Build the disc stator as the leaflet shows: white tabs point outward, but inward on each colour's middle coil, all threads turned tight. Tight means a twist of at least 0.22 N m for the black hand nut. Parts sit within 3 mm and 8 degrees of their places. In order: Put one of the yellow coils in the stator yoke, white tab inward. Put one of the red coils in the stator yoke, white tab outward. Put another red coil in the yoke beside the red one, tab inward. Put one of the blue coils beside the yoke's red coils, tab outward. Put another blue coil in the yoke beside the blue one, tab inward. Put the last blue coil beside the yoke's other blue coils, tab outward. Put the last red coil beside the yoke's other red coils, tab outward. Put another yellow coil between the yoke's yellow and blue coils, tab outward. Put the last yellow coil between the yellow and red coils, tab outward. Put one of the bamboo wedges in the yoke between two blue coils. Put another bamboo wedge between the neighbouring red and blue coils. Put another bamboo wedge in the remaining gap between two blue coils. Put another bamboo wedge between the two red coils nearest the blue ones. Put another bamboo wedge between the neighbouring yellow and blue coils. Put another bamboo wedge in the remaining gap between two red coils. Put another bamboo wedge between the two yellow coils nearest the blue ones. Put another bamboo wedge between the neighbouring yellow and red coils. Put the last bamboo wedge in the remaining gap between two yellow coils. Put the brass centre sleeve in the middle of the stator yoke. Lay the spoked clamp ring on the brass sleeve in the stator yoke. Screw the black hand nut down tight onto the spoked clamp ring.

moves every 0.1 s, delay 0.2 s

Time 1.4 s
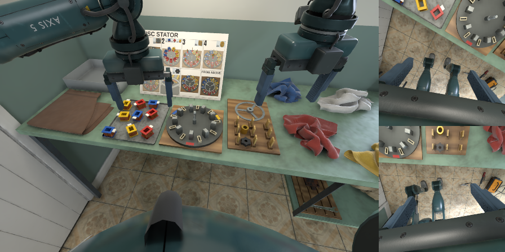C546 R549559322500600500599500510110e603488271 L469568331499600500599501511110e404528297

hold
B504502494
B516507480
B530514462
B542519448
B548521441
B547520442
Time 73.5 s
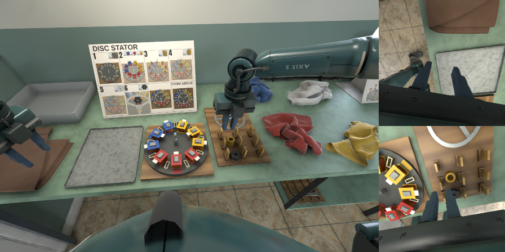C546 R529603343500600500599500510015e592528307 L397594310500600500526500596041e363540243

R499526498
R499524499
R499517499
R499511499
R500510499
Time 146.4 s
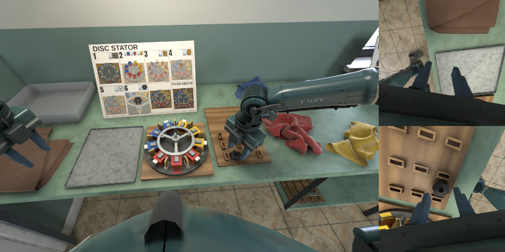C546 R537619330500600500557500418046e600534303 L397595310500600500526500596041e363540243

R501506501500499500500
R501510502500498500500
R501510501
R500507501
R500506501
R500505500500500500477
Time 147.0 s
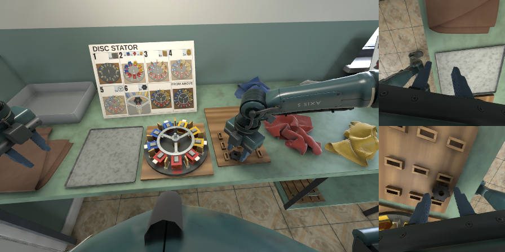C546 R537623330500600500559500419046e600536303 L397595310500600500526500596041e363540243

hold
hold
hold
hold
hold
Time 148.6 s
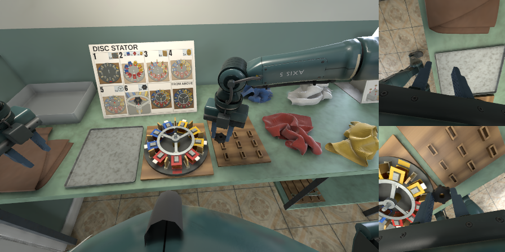C546 R516603335500600500599500483034e581527312 L397595310500600500526500596041e363540243

R450495511500460501500
R452496510501463500500
R463502507501474500500
R477506505500487500500
R490505503500496501500
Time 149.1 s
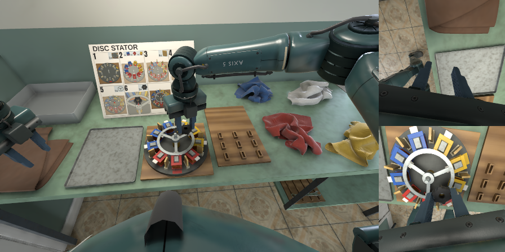C546 R489600340500600500585500552034e558530318 L397595310500600500526500596041e363540243

hold
hold
hold
hold
R499505501
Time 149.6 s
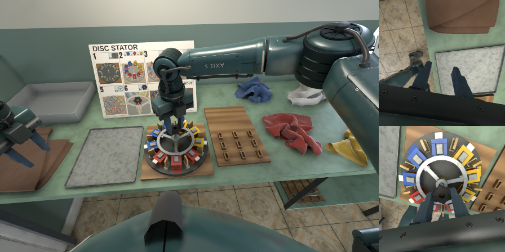C546 R485602341499600500582501558034e555532318 L397594310500600500526500596041e363540243

R499509502
R499510501
R499508500
R500508500
R500509500
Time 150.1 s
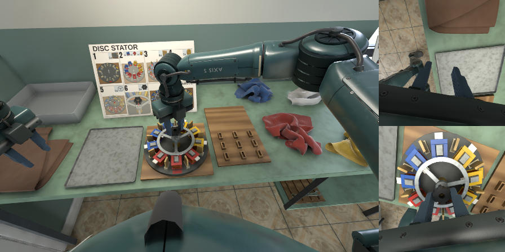C546 R485606342500600500582501557034e554534318 L397594310500600500526500596041e363540243

R500508500
R500506500
R500503501
hold
hold
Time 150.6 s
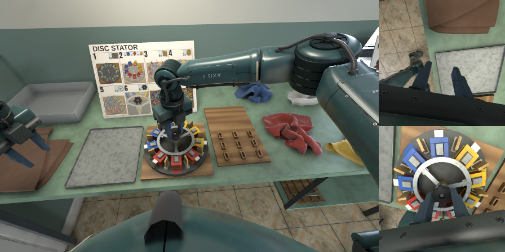C546 R485609342499600500582501557034e554535319 L397594310500600500526500596041e363540244

R500503501500523500500e498497500
R500503501500547500500
R500503501500557500500
R500503501500558500500
R500503501500558500500
R500503501500558500500e498493499
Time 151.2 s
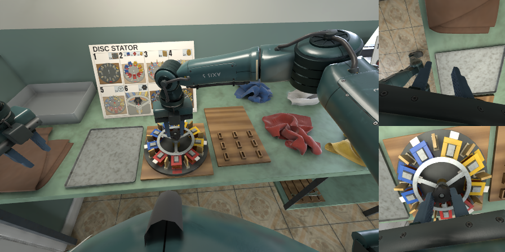C546 R485609342499600500600501495034e554534319 L397595310500600500526500596041e363540244

R500503501500559500500
R500502501500558500500
R500502501500558500500
R499502501500558500500
R499502501500558500500
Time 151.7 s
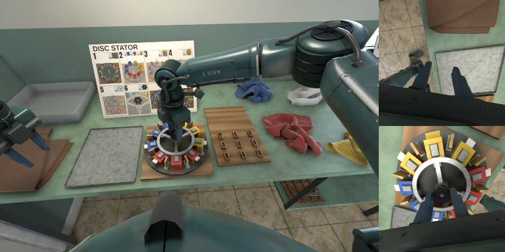C546 R485609342499600500544500410034e553530318 L397594310500600500526500596041e363540244

R499502501500558500500
R499502501500558500500e495493499
R499502501500559500500
R499502501500558500500
R499502501500558501500e495491498
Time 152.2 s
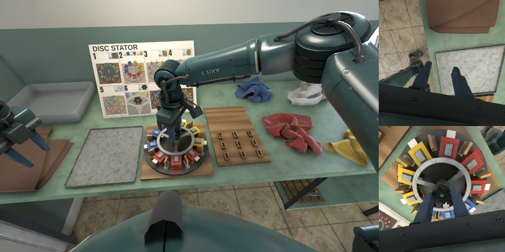C546 R485609342500600500441500419034e551527318 L397594310500600500526500596041e363540244

R499502501500558501500
R499502501500558501500
R499502501500558501500
R499502501500558501500
R499501501500558501500
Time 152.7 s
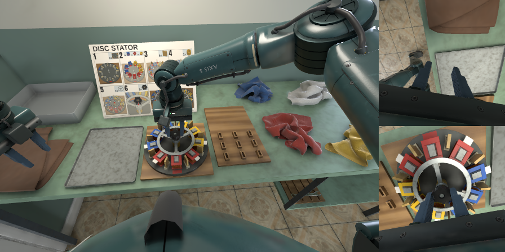C546 R485609342500600500401500513034e548523317 L397594310500600500526500596041e363540244

R499501501500558501500
R499501501500558501500e490488496
R499501501500554501500
R499501501500535501500
hold
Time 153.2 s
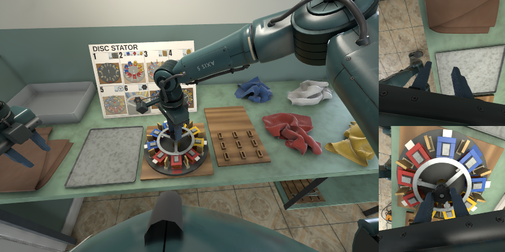C546 R485609342500600500464500593034e544517315 L397594310500600500526500596041e363540244

hold
hold
R499501501500500501511
hold
R499501500500500500500
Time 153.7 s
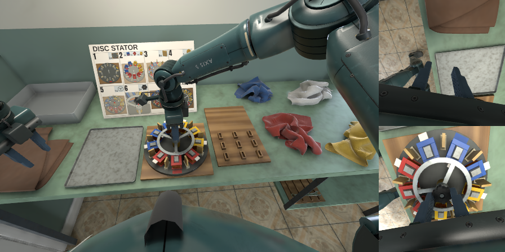C546 R485609342500600500483500599034e544517314 L397594310500600500526500596041e363540244

R500500500
R500500500500487500500
R501500500500464500500
R500501500500448500500
R500501500500443500500
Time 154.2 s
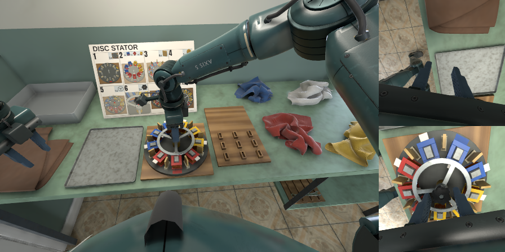C546 R485610342500600500469500595045e545518315 L397595310500600500526500596041e363540243

R500501500500442500500
R500501500501442500500
R501501500500442500500
R501500501500441500500
R500501501500442500500
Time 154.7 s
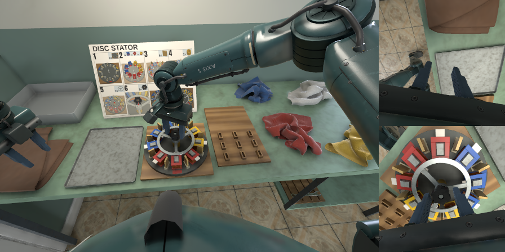C546 R485610342500600500402500518045e549524317 L397595310500600500526500596041e363540243

R500501500500442500500
R500501499500442500500e503505501
R500500500500442500500
R500500500500442500500
R500501500500442500500
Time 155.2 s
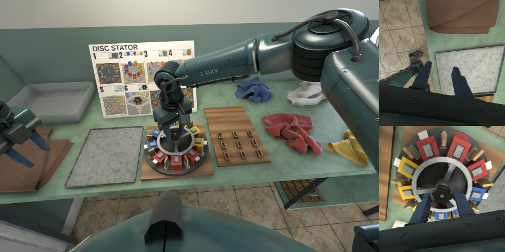C546 R485610342500600500438500421045e551528318 L397595310500600500526500596041e363540243

R500501500500442500500
R500501500500442500500
R500501500499441500500e502503500
R500501500500441500500
R500501500500442500500
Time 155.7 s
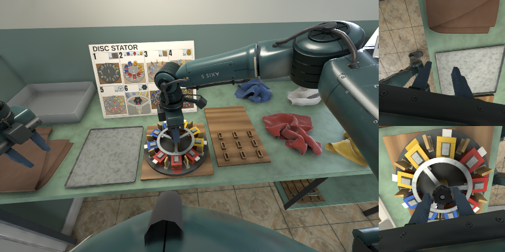C546 R485611342500600500542500409045e552532318 L397595310500600500526500596041e363540243

R500501500500443500500
R500500500500442500500
R500500500500441500500
R500501500500442500500
R501501500500442500500
